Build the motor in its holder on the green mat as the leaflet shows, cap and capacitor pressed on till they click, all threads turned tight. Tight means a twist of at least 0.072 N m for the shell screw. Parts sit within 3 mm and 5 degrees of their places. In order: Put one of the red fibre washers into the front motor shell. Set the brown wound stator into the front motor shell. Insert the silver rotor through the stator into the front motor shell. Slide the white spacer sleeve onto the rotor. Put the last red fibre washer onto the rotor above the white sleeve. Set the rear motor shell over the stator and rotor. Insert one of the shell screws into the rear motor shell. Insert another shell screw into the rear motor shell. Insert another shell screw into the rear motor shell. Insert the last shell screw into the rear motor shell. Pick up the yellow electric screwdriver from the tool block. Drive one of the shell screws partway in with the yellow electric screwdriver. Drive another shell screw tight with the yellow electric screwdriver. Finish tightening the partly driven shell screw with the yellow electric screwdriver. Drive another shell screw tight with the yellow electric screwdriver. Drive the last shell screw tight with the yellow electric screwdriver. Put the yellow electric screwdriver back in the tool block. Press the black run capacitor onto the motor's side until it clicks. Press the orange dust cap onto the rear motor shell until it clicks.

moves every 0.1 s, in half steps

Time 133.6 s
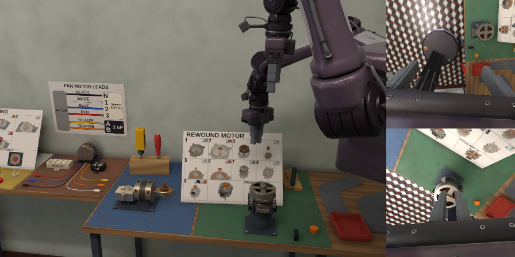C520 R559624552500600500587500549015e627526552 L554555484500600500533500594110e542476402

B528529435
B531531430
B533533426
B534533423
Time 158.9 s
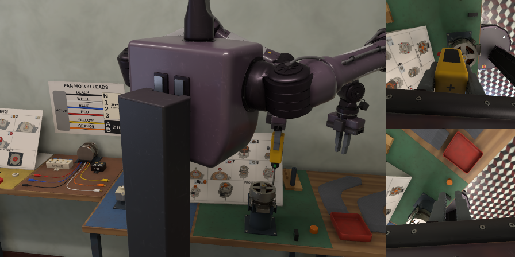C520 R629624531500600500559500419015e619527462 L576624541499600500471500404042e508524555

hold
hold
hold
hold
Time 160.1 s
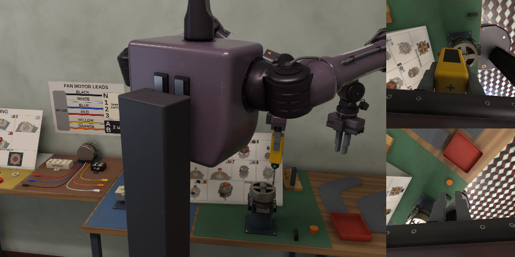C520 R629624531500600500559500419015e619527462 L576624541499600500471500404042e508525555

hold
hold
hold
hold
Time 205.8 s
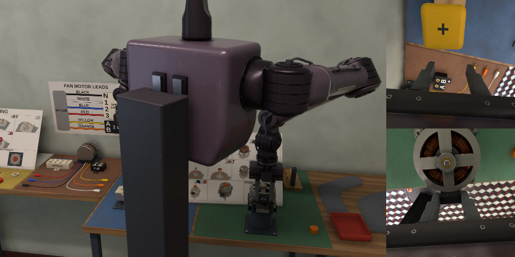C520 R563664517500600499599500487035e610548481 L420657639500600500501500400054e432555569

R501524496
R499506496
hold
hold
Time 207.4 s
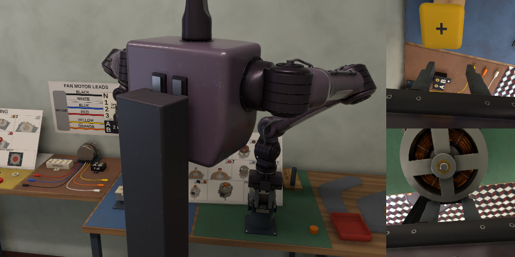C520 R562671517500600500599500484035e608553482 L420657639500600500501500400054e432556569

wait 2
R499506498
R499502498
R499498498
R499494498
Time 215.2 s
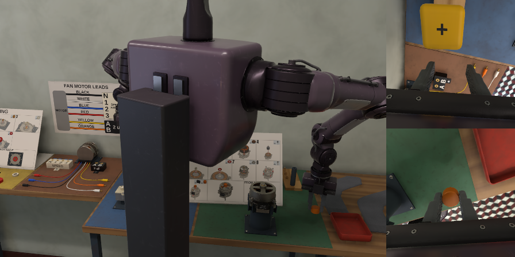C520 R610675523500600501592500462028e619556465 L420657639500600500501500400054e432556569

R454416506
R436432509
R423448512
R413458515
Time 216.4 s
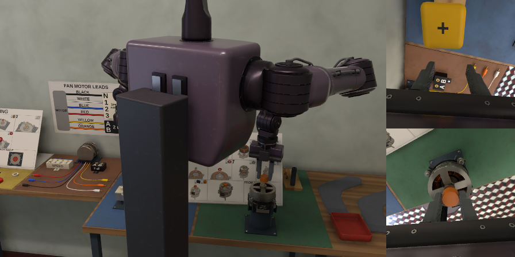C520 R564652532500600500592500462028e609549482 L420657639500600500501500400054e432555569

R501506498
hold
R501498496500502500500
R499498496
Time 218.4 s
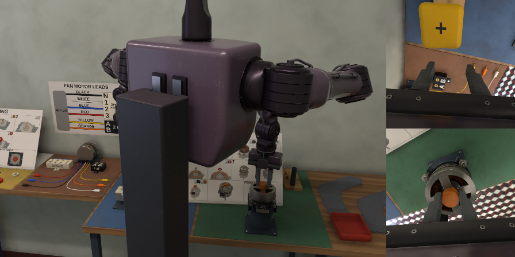C520 R564658532501600500592500461028e607553483 L420656638500600500501500400054e432556569

R499508498
R499504498
R499498498
R499494498
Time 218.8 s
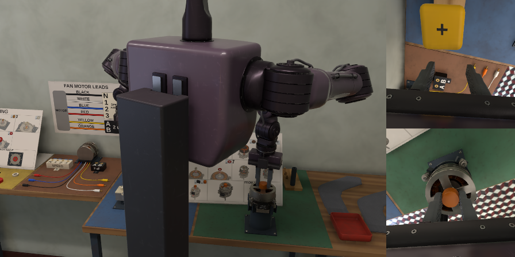C520 R564658532500600500592500461028e608553483 L420657639500600500501500400054e432556569

hold
hold
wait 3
R499496498
R499498498500500500510
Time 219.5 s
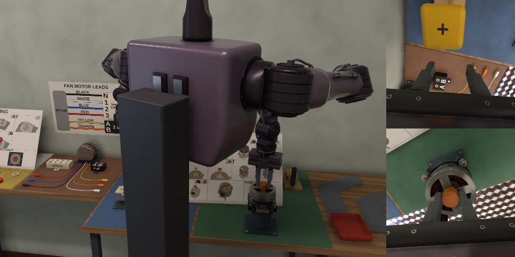C520 R564658532500600500592500461028e608553483 L420657639500600500501500400054e432555569

R499498498500500500508
hold
hold
R501496496
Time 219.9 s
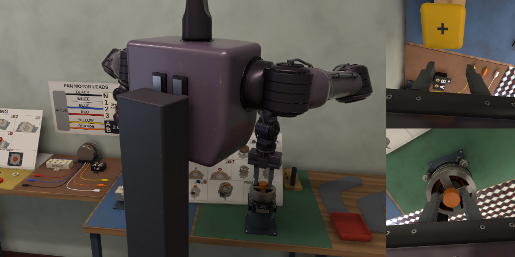C520 R564658532500600500592500461037e607553483 L420657639500600500501500400054e432555569

R501480496
R501462496
R501444496
R499430496e505460497
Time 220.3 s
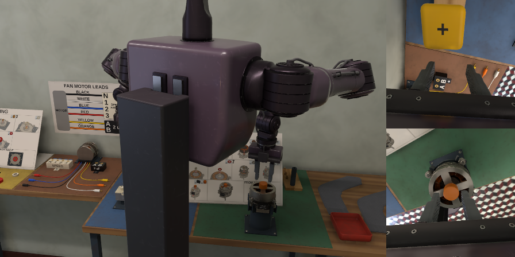C520 R564650532500600500592500461036e609549482 L420657639500600500501500400054e432555569

R501426496e505452497
R501430496e499448498
R501444496e494450502
R501460496e498464499
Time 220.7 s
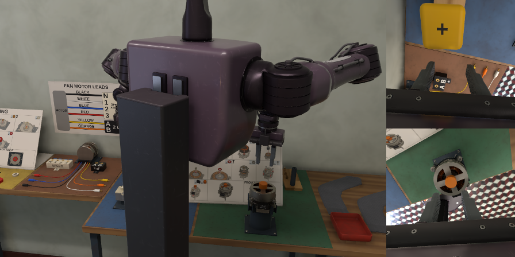C520 R564636532500600500592500461036e610538481 L420657639500600500501500400054e432555569

R499478498
hold
hold
R501500496
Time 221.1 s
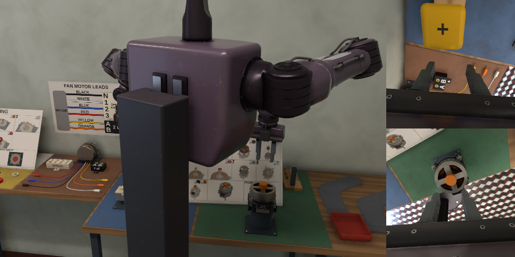C520 R564633532500600500592500461036e609536481 L420657639500600500501500400054e432555569

hold
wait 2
R500500494
hold
hold
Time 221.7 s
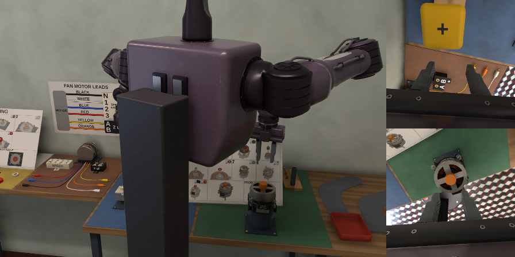C520 R564633532500600500592500461036e610536481 L420657639500600500501500400054e432555569

R501498498
hold
hold
hold
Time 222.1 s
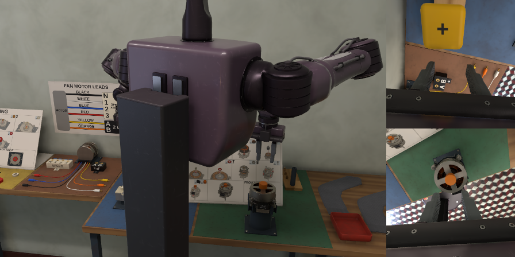C520 R564633532500600500592500461036e610536481 L420657639500600500501500400054e432555569

hold
hold
hold
hold
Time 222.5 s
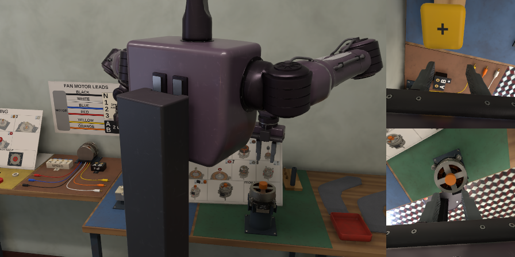C520 R564633532500600500592500461036e610536481 L420657639500600500501500400054e432555569

done
